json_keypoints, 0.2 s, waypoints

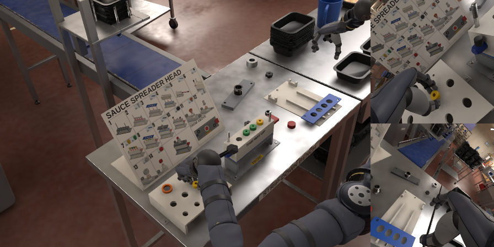R 459 -341 246, 0 0 -100, 100 -8 0, 70, tips 15 4 125, 24 89 126, 6 89 126, -10 41 66, -21 39 60. L 532 317 66, 0 0 -100, -97 24 0, 19, tips 15 -29 125, 24 -63 126, 6 -63 126, -10 -40 66, -22 -39 59. Base. Camera -92 907 1070, 56 -51 -66, -73 -68 -9
{"right": {"points": [458.7, -340.5, 366.0, 414.3, -336.8, 245.8, 504.3, -344.4, 246.3], "thumb": [14.8, 3.8, 124.6], "index": [23.7, 89.2, 126.0], "middle": [6.0, 89.1, 125.6], "ring": [-9.9, 40.7, 65.7], "little": [-21.3, 39.3, 59.6]}, "left": {"points": [531.3, 317.6, 185.6, 512.8, 321.9, 65.6, 550.2, 312.6, 65.7], "thumb": [14.9, -29.4, 124.9], "index": [23.7, -62.9, 125.8], "middle": [6.0, -63.0, 125.8], "ring": [-10.1, -40.1, 65.8], "little": [-21.6, -38.8, 59.4]}, "base": [0.0, 0.0, 0.000]}

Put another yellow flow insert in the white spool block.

{"right": {"points": [458.7, -340.4, 366.1, 414.1, -336.7, 245.8, 504.6, -344.3, 246.3], "thumb": [15.1, 3.4, 124.5], "index": [23.8, 89.3, 126.0], "middle": [6.0, 89.3, 125.6], "ring": [-9.9, 40.8, 65.9], "little": [-21.1, 39.3, 59.7]}, "left": {"points": [531.2, 317.6, 185.3, 520.9, 319.9, 65.3, 542.0, 314.6, 65.3], "thumb": [15.9, -45.4, 119.9], "index": [22.7, -55.9, 123.8], "middle": [6.0, -56.0, 122.9], "ring": [-10.2, -40.1, 62.8], "little": [-20.7, -39.8, 56.6]}}
